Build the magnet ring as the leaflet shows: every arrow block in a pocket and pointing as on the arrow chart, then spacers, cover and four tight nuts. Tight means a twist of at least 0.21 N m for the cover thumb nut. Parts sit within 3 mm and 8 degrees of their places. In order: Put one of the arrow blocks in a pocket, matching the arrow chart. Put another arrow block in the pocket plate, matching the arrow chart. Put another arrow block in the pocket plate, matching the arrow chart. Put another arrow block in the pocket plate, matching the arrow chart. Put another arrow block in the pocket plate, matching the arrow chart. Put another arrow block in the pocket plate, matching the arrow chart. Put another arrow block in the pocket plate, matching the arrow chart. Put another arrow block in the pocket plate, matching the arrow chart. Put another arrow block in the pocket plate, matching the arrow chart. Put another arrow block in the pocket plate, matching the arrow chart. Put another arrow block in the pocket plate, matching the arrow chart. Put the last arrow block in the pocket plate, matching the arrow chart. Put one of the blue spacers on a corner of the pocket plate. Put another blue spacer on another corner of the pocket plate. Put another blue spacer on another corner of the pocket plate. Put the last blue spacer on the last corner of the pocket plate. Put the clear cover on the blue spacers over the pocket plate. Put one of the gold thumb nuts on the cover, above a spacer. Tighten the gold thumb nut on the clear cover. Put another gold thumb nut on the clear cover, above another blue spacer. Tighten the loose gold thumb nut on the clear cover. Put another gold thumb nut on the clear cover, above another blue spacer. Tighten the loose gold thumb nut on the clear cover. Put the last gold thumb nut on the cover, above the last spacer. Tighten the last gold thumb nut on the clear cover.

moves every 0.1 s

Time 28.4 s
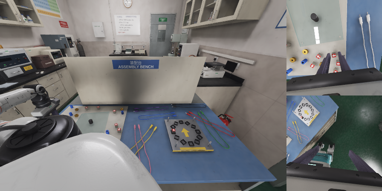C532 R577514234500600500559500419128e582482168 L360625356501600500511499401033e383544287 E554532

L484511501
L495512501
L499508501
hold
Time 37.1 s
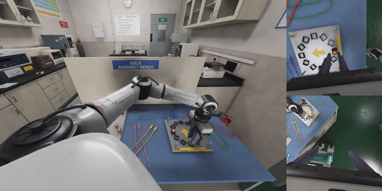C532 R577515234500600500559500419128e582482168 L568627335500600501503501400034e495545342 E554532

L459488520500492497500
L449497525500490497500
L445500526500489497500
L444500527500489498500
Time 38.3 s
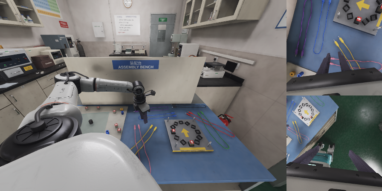C532 R577515234500600500559500419128e582482168 L498624369514599508549500413033e419542339 E554532

L443500527502489498500e462500472
Re498502502 L443499528502489498500e466503472
L444499528502489497500e472501473
L444500528502489497500e477500474
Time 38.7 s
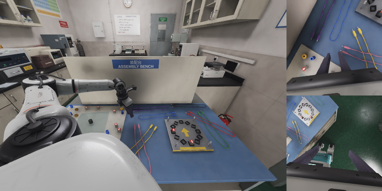C532 R577513234500600500559500420128e581482168 L473623381517598514563500423033e403541327 E554532

L443500528503489498500e481501478
L443500528503489498500e484500480
L443499528503489498500e488501484
L443499528503489498500e491503487
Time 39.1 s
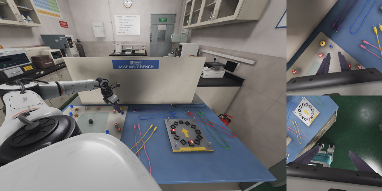C532 R577514234500600500559500419128e582482168 L447623394518596520575500434033e396542318 E554532

L443500528503489499500e495504493
L442500528503489499500e497502495
L443499529504489498500e500504500
L443499528504489499500e502505502
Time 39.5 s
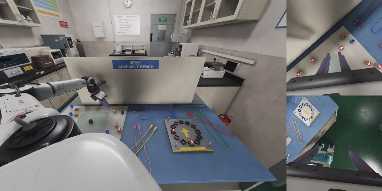C532 R577514234500600500559500419128e582482168 L422623406517595527585500448033e395544316 E554532

L445500527503489499500e506506507
L452503524503490499500
L463508519503492500500
L476512513502495501500
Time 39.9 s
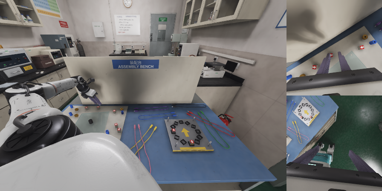C532 R577514234500600500559500419128e581482168 L400624416515593533592499461033e398545320 E554532

L489513506
L497511502
hold
hold
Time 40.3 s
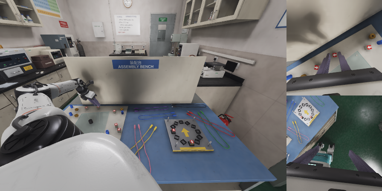C532 R577514234500600500559500419128e581482168 L398628418514593534593500462033e400547323 E554532

hold
L500504500
L500509499
L500513499
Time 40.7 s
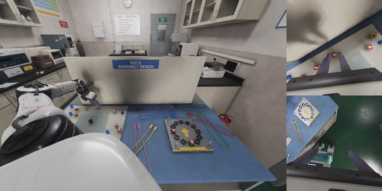C532 R577514234500600500559500419128e581482168 L398630418513593534593501462033e400547323 E554532

L500515500
L500512500
L501508500
hold
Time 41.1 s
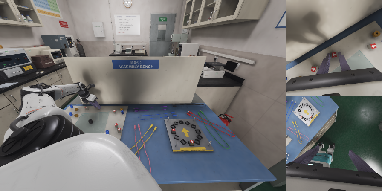C532 R577514234500600500559500419128e581482168 L398635417513593534593500462033e402548324 E554532

L500501500
hold
L500500500500500500467
hold
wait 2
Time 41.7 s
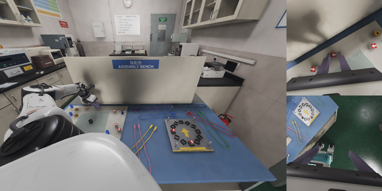C532 R577514234500600500559500419128e581482168 L398636417513593534593501462030e402548324 E554532

hold
hold
hold
hold
L500493500
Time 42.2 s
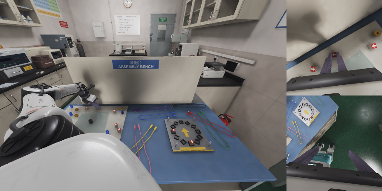C532 R577514234500600500559500419128e581482168 L398635417513593534593501462019e402548324 E554532

L500483500
L504469499
L509457498500502500500e489493486
L522459494500505500500e489493487
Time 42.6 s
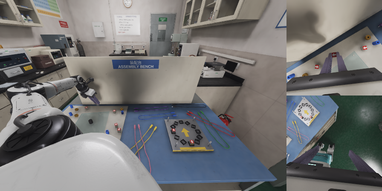C532 R577514234500600500559500419128e581482168 L401620417514593534592501460019e398545321 E554532

L537469491500507499500
L551483489500509499500
L558494487500511499500
L560499486500512499500
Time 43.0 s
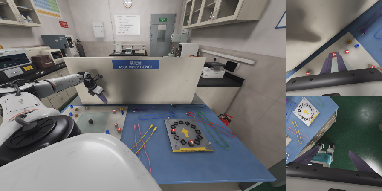C532 R577514234500600500559500419128e582482168 L423615412519593532585501447019e395542317 E554532

L561500486500512499500e503502504
L561500486499512499500
L560499486499512500500
L560499486500512500500
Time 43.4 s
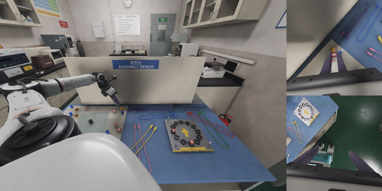C532 R577514234500600500559500419128e582482168 L450614405524593528574501433019e398542320 E554532

L560500486500512499500
L560500486500512499500
L560500486500512500500
L560499486500512500500
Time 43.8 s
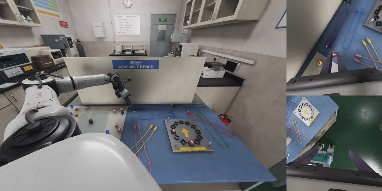C532 R577514234500600500559500419128e582482168 L477614399529593523561501421019e405541328 E554532

L560499485500511499500
L560499485500511499500
L559499486500512500500
L559500486500512500500
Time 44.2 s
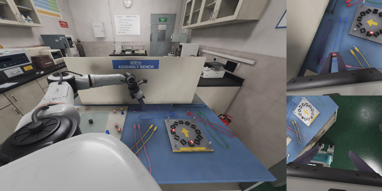C532 R577514234500600500559500419128e582482168 L503614393533593517546501411019e418541338 E554532

L559500486500512499500
Re500500501 L559499485500511499500e540498519
L559499486500511499500e543496517
L560498487501512499500
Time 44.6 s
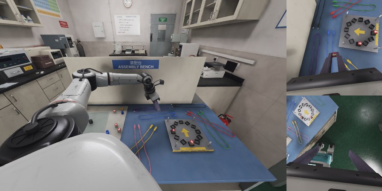C532 R577514234500600500559500419128e581482168 L530614387536593511529500404019e436541347 E554532

L559500485500512500500
L559499485501511500500
L558500485501511499500
L556503486500511499500
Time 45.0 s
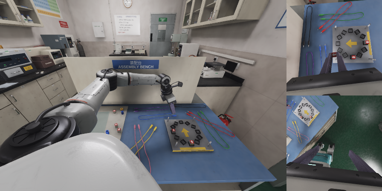C532 R577514234500600500559500419128e582482168 L556615380537593504512500401019e458541351 E554532

L551508488500510499500
L538518491501507500500
L523527495501504500500
L509525499
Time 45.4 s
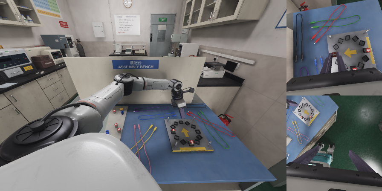C532 R577514234500600500559500419128e581482168 L570624376537593501502500400019e476546349 E554532

L502516501500501499500
L500507501
hold
L499500500
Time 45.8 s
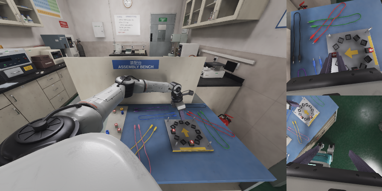C532 R577514234500600500559500419128e582482168 L571626376538593500501500400019e477549348 E554532

hold
hold
hold
L500503500
L500507499
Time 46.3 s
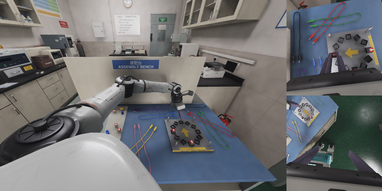C532 R577514234500600500559500419128e582482168 L570628376537593500501500400019e477549348 E554532

L500510499
L499510499500499500500
L499509499
L500508500
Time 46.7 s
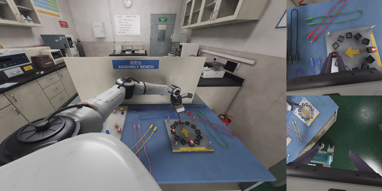C532 R577514234500600500559500419128e582482168 L570632376537593501502500400019e477551348 E554532

L500507500
L500506500
L500504500
hold
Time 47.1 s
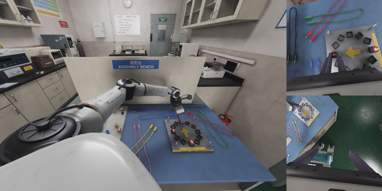C532 R577514234500600500559500419128e582482168 L570634376538593501502500400019e478552347 E554532

hold
L500500500500500500515
L500500500500500500508
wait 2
L500499500
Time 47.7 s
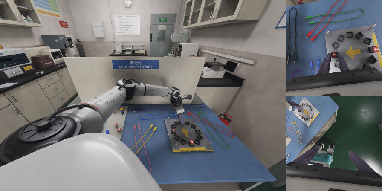C532 R577514234500600500559500419128e582482168 L570634376538593501502500400027e478552347 E554532

L500492500
L499484502500500500506
L499477509500498500500e499486502
L498475517500495500500
